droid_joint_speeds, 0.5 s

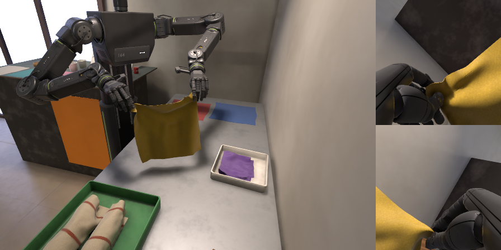R joints -4 48 -13 138 -7 -54 66, 490 -233 1096, 64 14 -76, 77 -17 61, 0, tips 12 33 106, 17 43 106, 5 42 106, -11 39 103, -23 40 92. L joints 99 30 -119 104 8 -28 98, 582 -18 1097, 36 -30 -88, -67 57 -47, 0, tips 18 -56 95, 18 -65 106, 4 -35 103, -11 -38 102, -23 -40 91. Torso joints 841. Base. Camera 1092 -549 1383, -63 61 -48, 69 73 3

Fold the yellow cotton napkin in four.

[-0.03, 0.03, 0.04, 0.01, 0.01, 0.02, 0.01, 1.00, 0.000, 0.000, 0.000, 0.000, 0.000, 0.000, 0.000, 0.000, 0.000, 0.000, 0.000, 0.000, 0.000, 0.000, 0.000, 0.00, 0.00, 0.00, 0.00, 0.00, 0.00, 0.00, 1.00, 0.000, 0.000, 0.000, 0.000, 0.000, 0.000, 0.000, 0.000, 0.000, 0.000, 0.000, 0.000, 0.000, 0.000, 0.000, 0.000, 0.000, 0.000, 0.000]
